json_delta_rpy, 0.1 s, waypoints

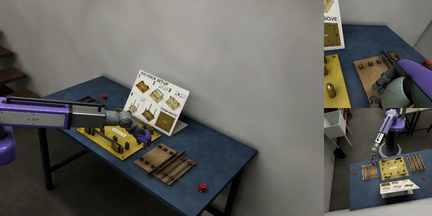R 756 -112 92, 8 35 -93, 87 -47 -10, 12, tips 15 35 122, 21 61 122, 3 62 123, -12 61 119, -28 65 108. Base. Camera 113 -1299 1105, 46 73 -50, 87 -49 9

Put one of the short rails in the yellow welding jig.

{"arm": {"position": {"x": 49.4, "y": -67.7, "z": -7.1}, "rotation": {"roll": -2.2, "pitch": 2.7, "yaw": -18.7}, "grip": 0.12, "thumb": {"thumb_x": -0.2, "thumb_y": 0.8, "thumb_z": 0.1}, "index": {"index_x": 0.0, "index_y": 0.1, "index_z": 0.1}, "middle": {"middle_x": 0.0, "middle_y": -0.1, "middle_z": 0.0}, "ring": {"ring_x": 0.0, "ring_y": -0.6, "ring_z": 0.1}, "little": {"little_x": -0.1, "little_y": 0.1, "little_z": -0.2}}}
